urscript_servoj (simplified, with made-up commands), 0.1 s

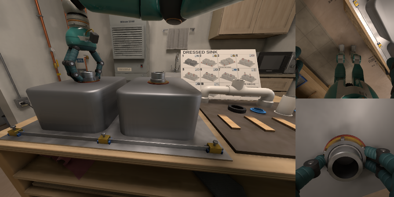R joints 97 47 -65 66 -89 97 116, 591 -185 148, 0 1 -100, -25 97 1, 56, tips 0 -37 145, 12 35 146, -12 37 147. L joints 122 46 -66 77 -68 111 -25, 468 71 349, 0 0 -100, 0 -100 0, 126, tips 0 75 145, 12 -74 147, -12 -74 147. Torso joints 466. Base. Head -46 20. Camera 172 -67 196, 65 -67 -34, -72 -70 0
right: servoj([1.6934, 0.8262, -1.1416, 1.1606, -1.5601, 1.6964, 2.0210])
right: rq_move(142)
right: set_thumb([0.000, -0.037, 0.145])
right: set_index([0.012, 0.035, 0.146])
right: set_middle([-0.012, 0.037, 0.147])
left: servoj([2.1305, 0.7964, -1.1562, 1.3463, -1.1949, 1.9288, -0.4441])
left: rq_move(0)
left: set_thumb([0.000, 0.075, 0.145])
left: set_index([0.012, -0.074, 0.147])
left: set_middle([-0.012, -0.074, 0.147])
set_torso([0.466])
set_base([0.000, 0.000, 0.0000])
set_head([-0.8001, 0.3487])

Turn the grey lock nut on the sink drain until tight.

right: servoj([1.6936, 0.8256, -1.1423, 1.1597, -1.5610, 1.6953, 2.1340])
right: rq_move(173)
right: set_thumb([0.000, -0.014, 0.140])
right: set_index([0.012, 0.019, 0.143])
right: set_middle([-0.012, 0.019, 0.143])
left: servoj([2.1302, 0.7959, -1.1566, 1.3442, -1.1955, 1.9289, -0.4458])
set_base([0.000, 0.000, -0.0002])
